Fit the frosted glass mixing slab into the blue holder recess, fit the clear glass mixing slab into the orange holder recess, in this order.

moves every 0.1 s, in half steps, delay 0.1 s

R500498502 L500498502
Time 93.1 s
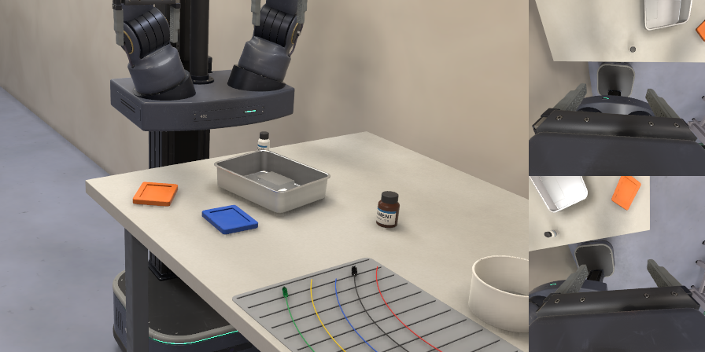C521 R442579650500600500413500451110e404509719 L512573694500600500413500451110e528507771

R506502499
R517508494498498500495
R536520483496496498500
R555534471494496495495
R572544461492494495500
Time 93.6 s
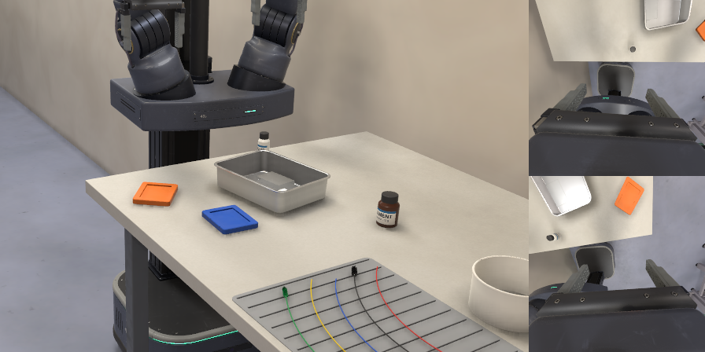C521 R450585645502600498414500449100e409510714 L512572694500600500413500451110e528507770

R583550456492492495495
R589552452491492493500
R589552452491492493495
R587552452491492493500 L500500504
R587552452491492493495
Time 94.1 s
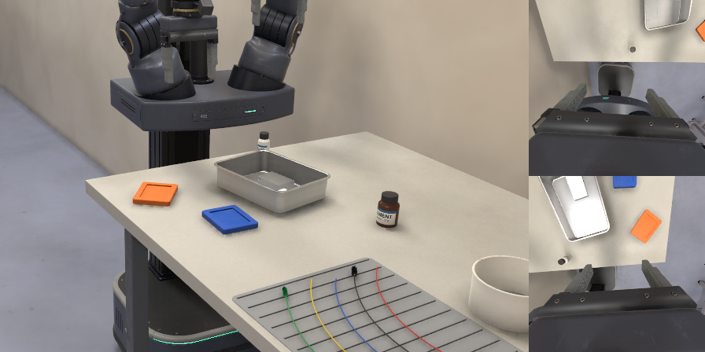C521 R471597634506599492418501443090e424513699 L512573694500600500413500451110e528507770

R589552450491492493500
R589552452491492493495
R587552452491494493500
R587552452491494493495
R587552452491492493500
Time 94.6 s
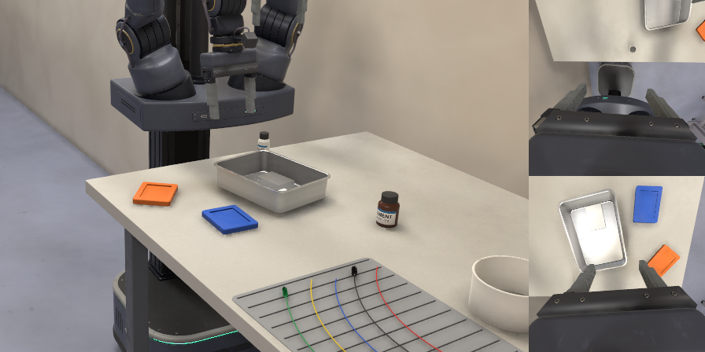C521 R494612621513598485422501438075e441523686 L512573694500600500413500451110e528507771

R587552450491492493495
R585550452491492493500
R585550454491492493497
R576544457491494493500
R564536464492496495500
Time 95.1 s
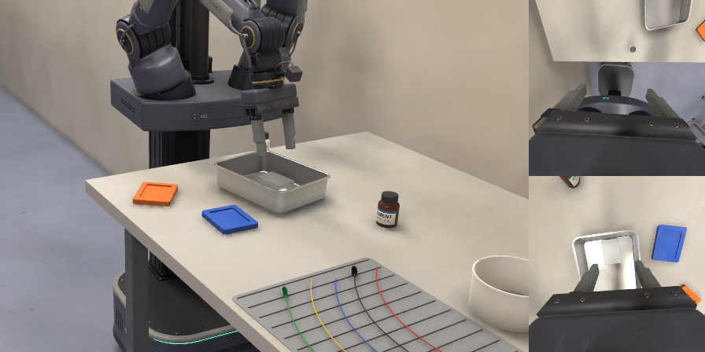C521 R517625609519596480426500432067e457540675 L512573694500600500413500451110e528507771

R547526472494496495500
R532516483
R515508491496498498500
R506502499
hold
